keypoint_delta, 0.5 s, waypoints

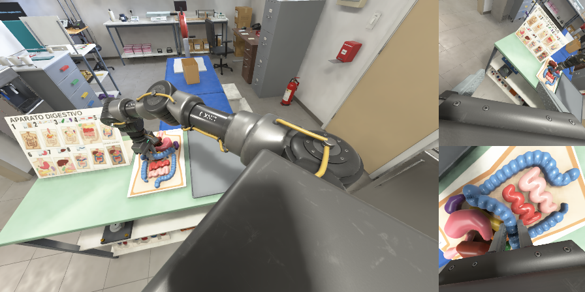R -333 585 452, 10 99 -2, -15 0 -99, 23. L -526 275 -201, -36 63 69, 71 -29 64, 110. Base. Head -50 49. Camera 1488, 0 75 66, 100 0 0

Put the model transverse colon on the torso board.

R500509500496501477503501523 L500500500 B500500500
